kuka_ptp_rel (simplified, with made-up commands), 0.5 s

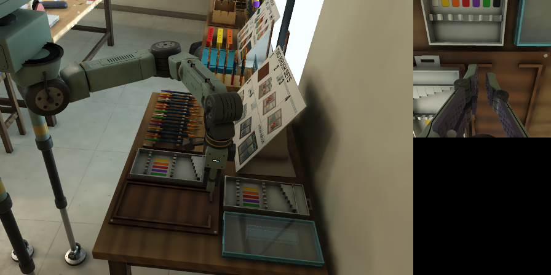R joints -40 94 82 105 -97 -97 -66, 696 -108 867, -1 0 -100, 0 -100 0, 11. Torso joints 618. Base. Camera 661 -756 1517, 1 79 -61, 99 6 10

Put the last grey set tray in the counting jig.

PTP_REL {A1 12.64, A2 0.23, A3 2.07, A4 -24.62, A5 2.64, A6 0.36, A7 12.73}
